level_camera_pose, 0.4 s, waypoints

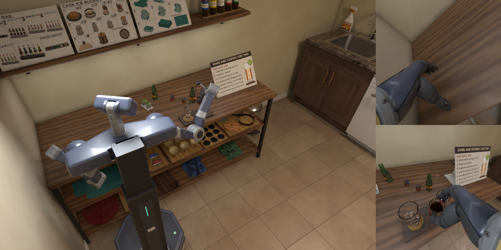R 55 1122 1536, -46 88 13, 27 0 96, 35, tips 15 21 124, 23 71 125, 6 70 125, -10 42 56, -22 41 51. L -807 1265 1091, 3 100 2, 45 1 -89, 96, tips 15 12 123, 21 -106 124, 4 -106 125, -13 -107 122, -28 -104 102. Base. Camera 1328, -2 67 74, 100 3 0
R514781634454588513527500596035t500500500i500500500m500500500r500500500l500500500 L298816523503600502545501411096t500500500i500500500m500500500r500500500l500500500 B500500500

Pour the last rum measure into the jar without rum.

R509780634472595513526494596020t502524494i499488497m500488496
